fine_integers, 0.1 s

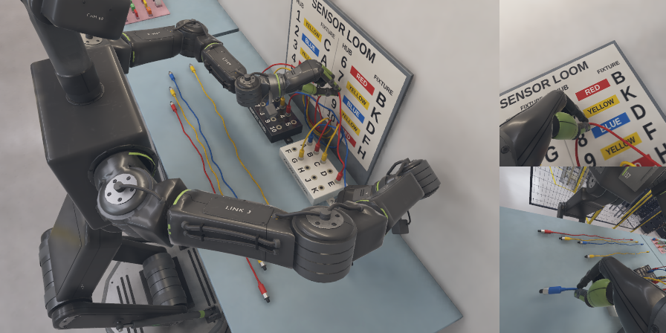R 466 -320 99, 2 -9 -100, -73 68 -8, 0, tips 17 40 125, 17 54 126, 6 45 62, -10 43 56, -22 42 51. L 586 -27 246, 79 -29 -54, -56 0 -83, 0, tips 15 -41 125, 17 -53 126, 7 -45 63, -10 -43 56, -22 -42 51. Base. Camera 76 -614 896, 26 55 -79, 91 -42 0
46641,-32042,9912,12403,-28643,1437,0,1657,3974,12530,1729,5426,12632,621,4529,6241,-1047,4294,5590,-2190,4160,5110,58552,-2733,24552,-15626,18323,-11435,0,1510,-4098,12519,1651,-5257,12594,658,-4495,6262,-991,-4330,5553,-2171,-4174,5067,0,0,0

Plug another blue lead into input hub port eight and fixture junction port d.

46220,-32038,9467,14312,-27253,1701,0,1636,5796,11861,1931,3713,11963,624,4451,6304,-1061,4268,5571,-2149,4155,5111,58546,-2727,24539,-15623,18323,-11435,0,1681,-5731,11895,1928,-3615,11932,660,-4497,6253,-1004,-4358,5533,-2130,-4173,5066,-1,3,-2
